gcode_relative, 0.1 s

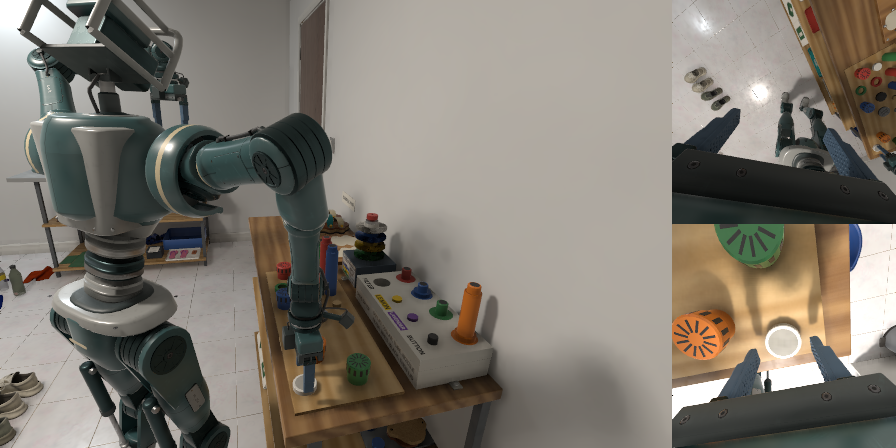R 68 -459 48, 1 0 -100, -73 -68 0, 67. L 353 221 504, 0 0 -100, 0 -100 0, 110. Base. Camera -439 -755 583, 86 40 -32, 44 -90 5

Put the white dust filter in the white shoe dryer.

T1 G91 G1 X-0.1 Y0.3 Z-6.0
